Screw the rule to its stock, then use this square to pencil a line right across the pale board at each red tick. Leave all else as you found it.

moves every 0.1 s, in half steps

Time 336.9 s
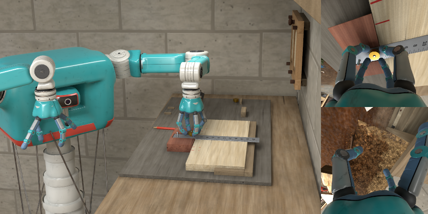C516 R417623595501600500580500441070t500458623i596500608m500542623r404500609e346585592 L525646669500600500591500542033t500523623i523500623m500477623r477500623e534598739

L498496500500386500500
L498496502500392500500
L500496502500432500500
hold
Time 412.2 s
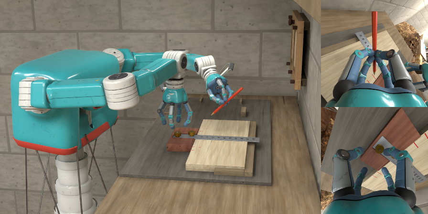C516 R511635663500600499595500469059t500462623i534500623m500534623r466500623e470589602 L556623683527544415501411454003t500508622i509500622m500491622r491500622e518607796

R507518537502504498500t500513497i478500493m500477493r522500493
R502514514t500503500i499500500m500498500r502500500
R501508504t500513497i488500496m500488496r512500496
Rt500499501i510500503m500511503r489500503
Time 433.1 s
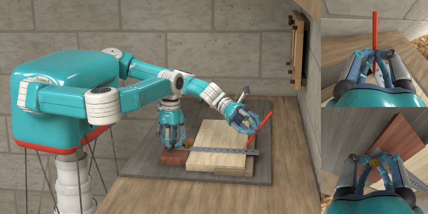C516 R507646638500600500595500468017t500484622i516500622m500515622r485500621e459595583 L575634634559536428490415449003t500508622i509500622m500491622r491500622e519619740

Ri466496474m501469478r533496474 L516498496499498496500t501477483m503535468
Ri466496474m501469478r532496474 L514498496499498496500t501477483m503535468
Ri466496474m501469478r533496474 L510498497t501477483m503535468
Ri466496473m501469478r532496474 L506498497t501477483m503535469
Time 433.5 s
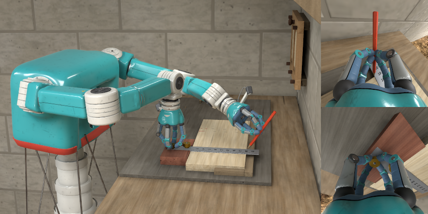C516 R507646638500600500595500468017t500484622i516500622m500515622r485500621e459595583 L578634633560535429489415448003t500508622i509500622m500491622r491500622e519618738

Ri466496473m501469478r532496474 Lt501477483m503535468
R502500498i466496473m501469478r533496474 Lt501477483m503535468
Ri466496474m501469478r533496474 Lt501477483m503535468
R500500488i466496473m501469478r533496474 L494490501t502477483m503535469
R496500470i466496473m501469478r533496474 L484478504499502504500t502477483m503535469
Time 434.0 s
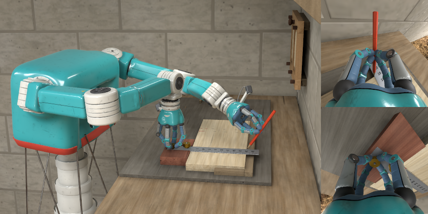C516 R507646637500600500595500468017t500484622i516500622m500515622r485500621e459595583 L577633633560535428489415449003t500508622i509500622m500491622r491500622e519618738

R492500457i466496474m501469478r532496474 L458476505495508511500t502477483m503535469
R492502455i466496473m501469478r532496474 L424486504492514517500t502477483m503535469e511504537
R494502467i466496473m501469478r532496474 L398498503489518524500t502477483m503535469
Ri465496473m501469478r532496474 L386502504487522528500t502477483m503535469
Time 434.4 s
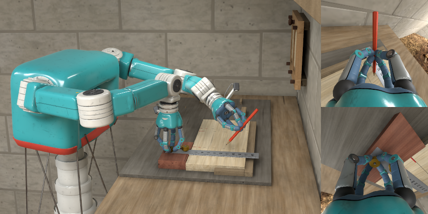C516 R505646630501600500595500468017t500484622i516500622m500515622r485500621e455595578 L559631634546538420496410456003t500508622i509500622m500491622r491500622e521619745

Rt500525482i465496473m501469478r532496474 L390504506489520526500t502477483m503535469
Ri466496473m501469478r532496474 L402506506492516519500t502477483m503535469
R501500496i466496473m501469478r532496474 L422508506495510511500t502477483m503535469
R502500500i465496473m501469478r533496474 L444510507t502477483m503535469e495520511
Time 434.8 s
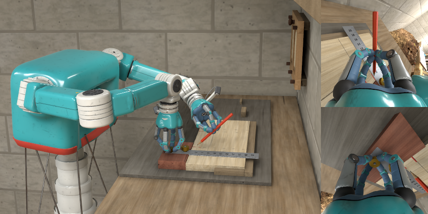C516 R505646630500600500595500468017t500484622i516500622m500515622r485500621e454595578 L540632635534538414503408461003t500508622i509500622m500491622r491500622e520626751

Ri465496472m501469477r533496473 L467510506t502477483m503535469
Ri465496472m501469477r533496473 L486506504t502477483m503535469
Ri465496472m501469477r533496473 Lt502477483m503535469
R502500500i465496472m501469477r533496473 L500500500t502477483m503535469
Ri465496472m501469477r533496473 Lt502477483m503535469
Ri465496472m501469477r533496473 Lt502477483m503535469
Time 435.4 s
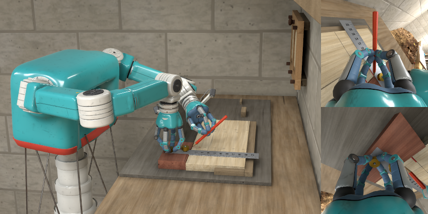C516 R505646630500600500595500468017t500484622i516500622m500515622r485500621e455595578 L537634635534538414503408461003t500508622i509500622m500491622r491500622e519628752

Ri465496472m501469477r533496473 Lt502477483m503534469
Ri465496472m501469477r533496473 L500502498t502477483m503534469
Ri465496472m501469477r533496473 L499510494t502477483m503534469
Ri465496472m501469477r533496473 L497512492t502477483m503534469
Ri465496472m501469477r533496473 L497508494t502477483i461500452m503534469
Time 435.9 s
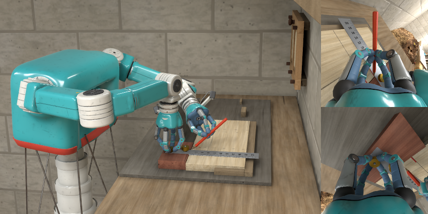C516 R505646630500600500595500468017t500484622i516500622m500515622r485500621e455595578 L536636634534538414503408460003t500508622i509500622m500491622r491500622e518629751

Ri465496472m501469477r533496473 L499504496498500500500t502477483m504534469
Ri465496472m501469478r533496473 L499502496t502477483m504534469
Ri465496472m501469478r533496473 Lt502477483m504534469
Ri465496472m501469478r533496473 Lt502477483m504534469
Ri465496472m501469478r533496473 Lt502477483m504534469
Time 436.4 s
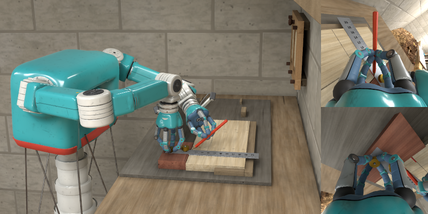C516 R505646630500600500595500468017t500484622i516500622m500515622r485500621e455595578 L537636634533538414503408461003t500508622i509500622m500491622r491500622e518629750

Ri465496472m501469478r533496473 L508500497501498496500t502477483m504534469
Ri465496472m501469478r533496473 L525498493503494494500t502477483m504534469
Ri465496472m501469478r533496473 L541494489503492490500t502477483m504534470
Ri465496472m501469478r533496473 L551494488502492488500t502477483m504534470
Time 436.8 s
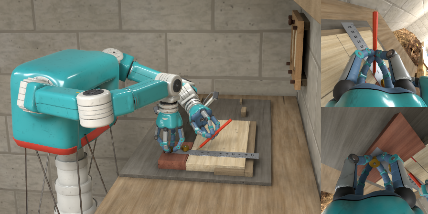C516 R505646630500600500595500468017t500484622i516500622m500515622r485500621e455595578 L541636633537538415501409459003t500508622i509500622m500491622r491500622e518628749

Ri465496472m501469478r533496473 L553494485504492485500t502477483m504534470
Ri465496472m501469478r533496473 L555494485504490485500t502477483m504534470
Ri465496472m501469478r533496473 L553494487502490486500t502477483m504534470
Ri465496472m501469478r533496473 L553494487502490486500t502477483m504534470
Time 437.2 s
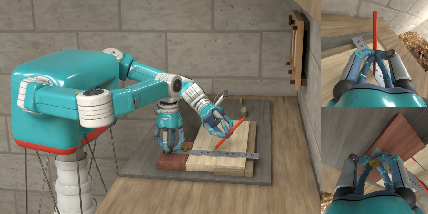C516 R505646630500600500595500468017t500484622i516500622m500515622r485500621e455595578 L553635630546537419494410456003t500508622i509500622m500491622r491500622e519624744

Ri465496472m501469478r533496473 L553496485504490485500t502477483m504534470
Ri465496472m501469478r533496473 L553496485504490485500t502477483m504534470
Ri465496472m501469478r533496473 L553496487502490486500t502477483m504534470e494486470
Ri465496472m501469478r533496473 L553496487502490486500t502477483m504534470e492486469
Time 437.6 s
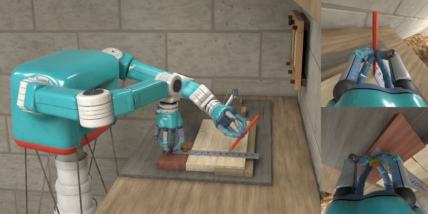C516 R505646630500600500595500468017t500484622i516500622m500515622r485500621e455595578 L564634628554535424489413452003t500508622i509500622m500491622r491500622e518621738

Ri465496472m501469478r533496473 L547496488500490488500t502477483m504534470e490490471
Ri465496472m501469478r533496473 L535498492501492490500t502477483m504534470e491496475
Ri465496472m501469478r533496473 L523498493t502477483m504534470
Ri465496472m501469478r533496473 L520498495499496496500t502477483m504534470
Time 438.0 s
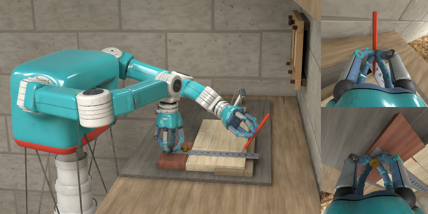C516 R505646630500600500595500468017t500484622i516500622m500515622r485500621e455595578 L573633626560532427486415450003t500508622i509500622m500491622r491500622e516619733

Ri465496472m502469478r533496473 L516500496499496496500t502477483m504534470
Ri465496472m502469478r533496473 L514500496499498496500t502477483m504534470
Ri465496472m502469478r533496473 L512500497499498496500t502477483m504534470
Ri465496472m502469478r533496473 Lt502477483i461500451m504534470
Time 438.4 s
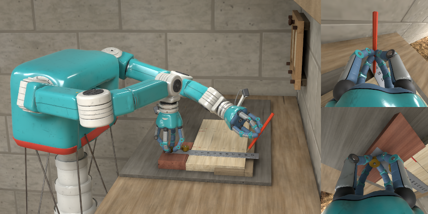C516 R505646630500600500595500468017t500484622i516500622m500515622r485500621e455595578 L575633626562531428484415449003t500508622i509500622m500491622r491500622e516618731

Ri465496472m502469478r533496473 Lt502477483m504534470
Ri465496472m502469478r533496473 L500498498t502477483m504534470
Ri465496472m502469478r533496473 Lt502477483m504534470
Ri465496472m502469478r533496473 Lt502477483m504534470
Ri465496472m502469478r533496473 L496486502t502477483m504534470
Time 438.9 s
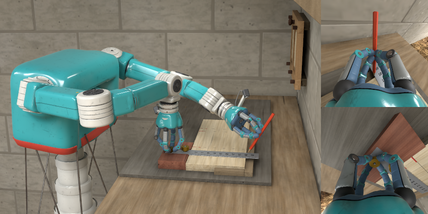C516 R505646630500600500595500468017t500484622i516500622m500515622r485500621e455595578 L576634626563531428484415449003t500508622i509500622m500491622r491500622e515618730

Ri465496472m502469478r533496473 L493466507500500502500t502477483m504534470
Ri465496472m502469478r533496473 L477460527507498509500t502477483m504534470
Ri465496472m502469478r533496473 L453474560517496520500t502477483m504534470
R499500494i465496472m502469478r533496473 L432490583524494527500t502477483m504534470
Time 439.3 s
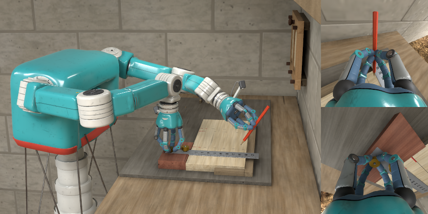C516 R505646630500600500595500468017t500484622i516500622m500515622r485500621e455595578 L570628632561540431491417444003t500508622i509500622m500491622r491500622e519614737

R496502482i465496472m502469478r533496473 L423496592526494531500t502477483m504534470
R495502478i465496472m502469478r533496473 L421496595526494533500t502477483m504534470e521472568
R496502484i465496472m502469478r533496473 L421496595528494533500t502477483m504534470
Ri465496472m502469478r533496473 L421496595528494533500t502477483m504534470
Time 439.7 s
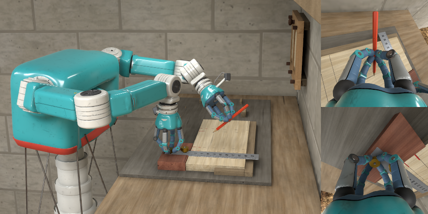C516 R505646628501600500595500468017t500485621i516500622m500515622r485500621e453595577 L553628652552565444512430430003t500508622i509500622m500491622r491500622e524609752

Rt500526482i465496472m502469478r533496473 L421496595530492532500t502477483m504534470
Ri465496472m502469478r533496473 L421496595530492530500t502477483m504534470
Rt500525482i465496471m502469477r533496472 L421496593530492530500t502477483m504534470
Rt500525483i465496472m502469478r533496473 L423496592530490530500t502477483m504534470
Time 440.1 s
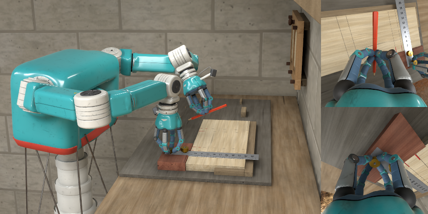C516 R505646627501600500595500468017t500485621i516500622m500515622r485500621e453595577 L535628673537585462530451418003t500508622i509500622m500491622r491500622e525604760

Ri465496472m502469478r533496473 L423496592530490528500t502477483m504534471e502468532
Rt500525482i465496472m502469478r533496473 L421496593532490528500t502477483m504534471e501448538
Ri465496472m502469478r533496473 L421496595532488528500t502477483m504534471r536501461e497436543
Ri465496472m502469478r533496473 L428508586530490526500t502477483m504534470r536501461e493438539
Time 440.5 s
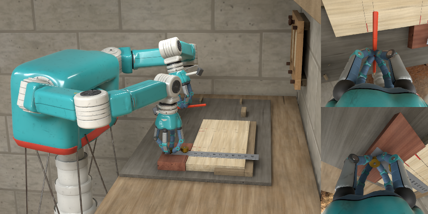C516 R505646627501600500595500468017t500485621i516500622m500515622r485500621e453595577 L518628693520597485544477413003t500508622i509500622m500491622r491500622e525594769

Ri465496472m502469478r533496473 L440532570525492523500t502477483m504534471r536501461e496478533
Rt500526481i465496471m502468477r533496472 L460556547516494516500t502477483m504534471r536501461e499514522
Rt500525482i465496471m502468477r533496472 L481576523509496509500t502477483m504534471r536501461
Ri464496471m502468477r533496472 L497570504t502477483m504534471r536501461
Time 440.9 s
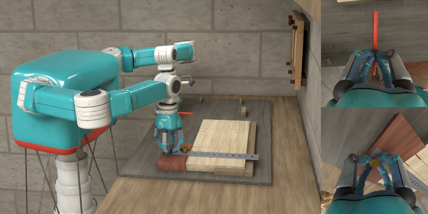C516 R505646627500600500595500468017t500485621i516500622m500515622r485500621e453595576 L508639704509600498550494413003t500508622i509500622m500491622r491500622e524595774

Ri464496471m502468477r534496472 L498556500t502477483m504534471r536501461
Ri464496471m502468477r534496472 L500536500t502477483m504534471r536501461
Ri464496471m502468477r534496472 L500518498t502477483m504534471r536501461
Ri464496471m502468476r534496472 L500506498t502477483m504534471r536501461
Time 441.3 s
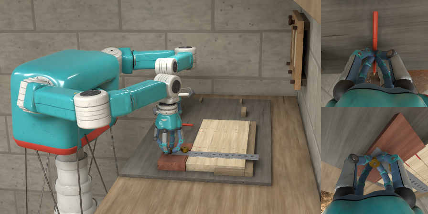C516 R505646627501600500595499468017t500485621i516500622m500516622r485500621e453595576 L508649704508600498550495413003t500508622i509500622m500491622r491500622e524600774

Ri464496471m502468476r534496472 Lt502477483m504534471r536501461
Ri464496471m502468477r534496472 Lt502477484m504534471r536501461
Ri464496471m502468477r534496472 Lt502477484m504534471r536501461
Ri464496471m502468477r534496472 Lt502477484m504534471r536501461
R500498500i464496471m502468476r534496472 Lt502477483m504533471r536501461
Ri464496471m502468476r534496472 Lt502477483m504533471r536501461
Ri464496471m502468476r534496472 Lt502477483m504533471r536501461
Ri464496471m502468477r534496472 Lt502477483m504533471r536501461
R498498500i464496471m502468476r534496472 Lt502477483m504533471r536501461
Ri464496471m502468476r534496472 Lt502477483m504533471r536501461
Rt500526482i464496471m502468477r534496472 Lt502477483m504533471r536501461
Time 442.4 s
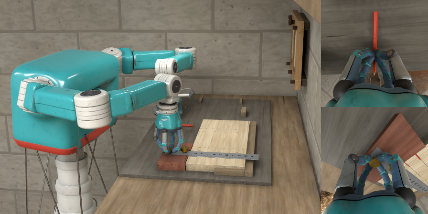C516 R505646627500600500595500468017t500485621i516500622m500516622r485500621e453595577 L508649704508600498550494413003t500508622i509500622m500491622r491500622e524600774

Ri464496471m502468476r534496472 Lt502477483i461501450m504533471r536501461
Rt500519488i472498482m501476485r526498482 L498500500t502477483i461501450m504533471r536501461
Rt500506497i491499496m500492497r509499496 L498512500498500498500t502477483i461501450m504533471r536501461
Rt500499500i501500500m500501500r499500500 L496522502t502477483i461501450m504533471r536501461
R500498500t500498500i502500500m500502500r498500500 L496522502500500498500t502477483i461501450m504533471r536501461
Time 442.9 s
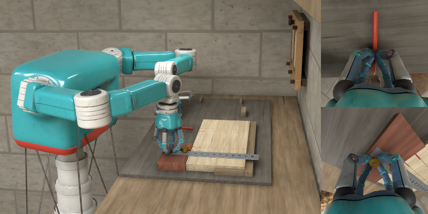C516 R505646627501600500595500468021t500483622i518500622m500517623r483500622e453595577 L508652704509600497550493414003t500508622i509500622m500491622r491500622e524602774

Rt500497500i503500500m500503500r497500500 L498514500t502477483i461501450m504533471r536501461
Rt500497500i503500500m500503500r497500500 L500506500t502477483i461501450m504533471r536501461
Rt500497500m500503500 Lt502477483i461501450m504533471r536501461
Ri503500500m500504500r497500500 Lt502477483i461501450m504533471r536501461
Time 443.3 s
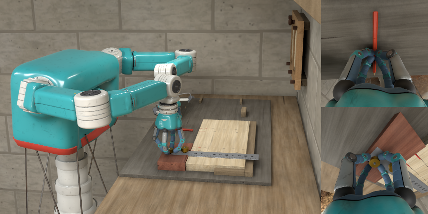C516 R505646627500600500595500468028t500479622i521500622m500520622r480500622e453595577 L508654704509600497550493413003t500508622i509500622m500491622r491500622e524603774

Rt500497501i503500501r496500501 Lt502477483i461501450m504533471r536501461
Rm500503500r496500501 L500498500t502477483i461501450m504533471r536501461
Rt500498501i502500501m500502501 Lt502477483i461501450m504533471r536501461
Rr498500501 Lt502477483i461501450m504533471r536501461
Rt500499501 Lt502477483i461501450m504533471r536501461
R498494500t500500501i499500500 Lt501481488i464501463m502528479r532501471
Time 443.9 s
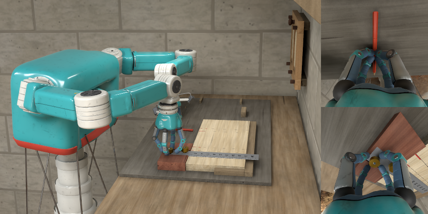C516 R505646627500600500595500468034t500476623i524500623m500524623r476500623e453595577 L508654704509600498550493413003t500508622i509500622m500491622r491500622e524603774

R498480498t500501500m500499500r501500500 Lt500492496i483500489m502512494r514500491
R498462498 L498500500t500501500i501500500m500499500r499500500
R498442496 Lt500502500i502500500m500498500r498500500
R493426495 Lt500503500i503500500m500497500r497500500
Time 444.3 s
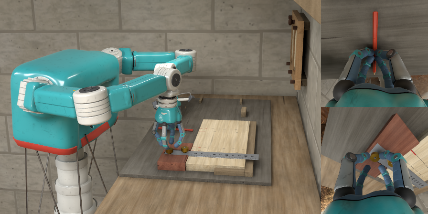C516 R505639627500600500595500468033t500477623i523500623m500523623r477500623e453591577 L508653704510600497550493413006t500510622i510500623m500490622r489500622e524603774

R474416489 L498500502t500504500i504500500m500496500r496500500
R455416479 L498498502t500511500i512500500m500489501r489500501
R446424475 L496478502t500512500m500487501r487500501
R446434475 L498454502i508500501r490500501
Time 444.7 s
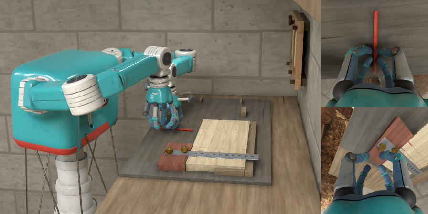C516 R497621623501600500595499468033t500477623i523500623m500523623r477500623e446583573 L508652704509600498550493413024t500520622i519500622m500482623r481500622e524602774

R455450479 L498428502t500503501i503500501m500496501r497500501
R468468486 L499414504t500499500
R485482494 L504404518t500499501m500501500r502500500
L512400535t500499500
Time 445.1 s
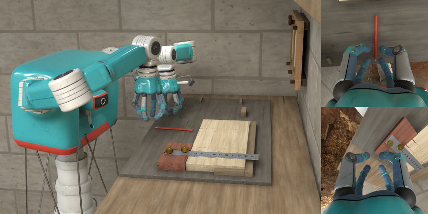C516 R490614619501600500595499468033t500477623i523500623m500523623r477500623e441579570 L509635706510600498550493413031t500522623i522500623m500477623r477500623e524592775

L516404548e479428555
L517414552e473432560
R496498501 L513434543e478456545
L510456529
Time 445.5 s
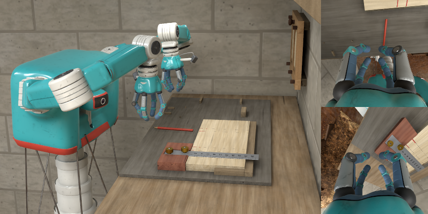C516 R490614619500600500595500468033t500477623i523500623m500523623r477500623e441579570 L512617716510600497550493414030t500522623i522500623m500478623r478500623e519579786

L506476515
hold
hold
hold
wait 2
